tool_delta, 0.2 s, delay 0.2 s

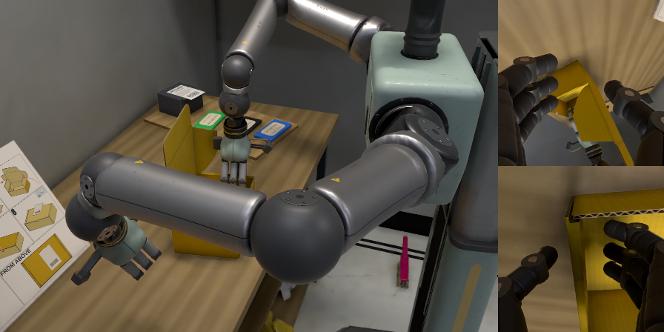R -44 742 1089, 0 100 0, -15 0 -99, 44, tips 0 -32 145, 23 30 146, 0 30 146, -23 30 147. L -233 628 699, -1 82 58, -77 -38 52, 45, tips 0 32 145, 23 -30 147, 0 -30 147, -23 -30 147. Base. Camera 799, -1 54 84, 100 2 0

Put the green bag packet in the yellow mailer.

R500500486500500500501t500500500i500501500m500500500r500501500 Lt500500500i500501500m500500500r500500500 B500500500
